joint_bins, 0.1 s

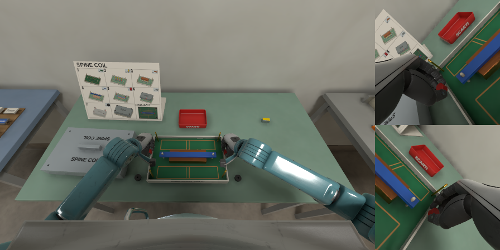R joints 19 39 -53 116 7 -70 56, 394 -166 81, 0 0 -100, 100 10 0, 10, tips 15 35 124, 24 60 125, 5 61 125. L joints 3 22 -28 116 2 -72 29, 396 164 83, 0 0 -100, -99 11 0, 10, tips 15 -34 123, 25 -58 125, 6 -60 125. Torso joints 459. Base. Head 0 53. Camera 101 0 667, 60 0 -80, 0 -100 0

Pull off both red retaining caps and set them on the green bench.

123 132 130 121 125 137 133 0 128 128 128 128 128 128 128 128 128 124 130 132 121 127 137 131 0 128 128 128 128 128 128 128 128 128 128 128 128 128 128 128
